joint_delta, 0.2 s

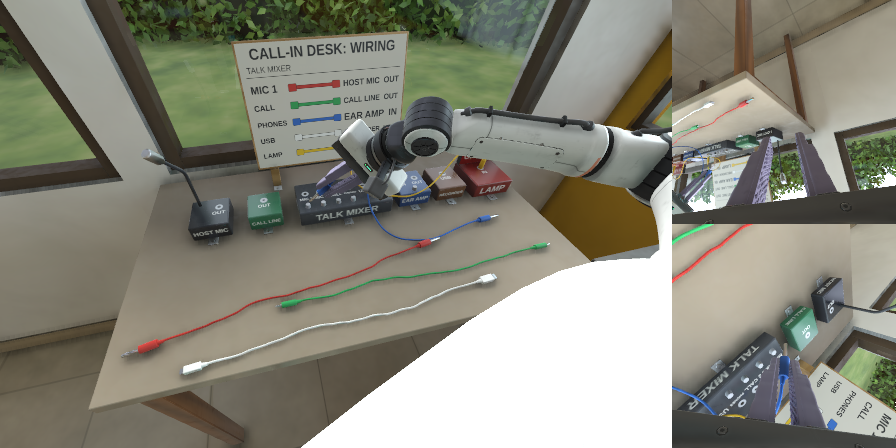R joints 57 74 -60 121 61 -53 111, 536 -279 163, 65 24 -72, 61 40 68, 13. L joints -47 63 52 121 108 -56 -41, 418 358 194, 61 -55 -57, 67 74 0, 32. Torso joints 342. Base. Head -33 46. Camera 137 -44 532, 58 -38 -72, -54 -84 0

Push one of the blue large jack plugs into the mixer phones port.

R522522500498491448387487 L500500500500500500500500 B500500500 E500500
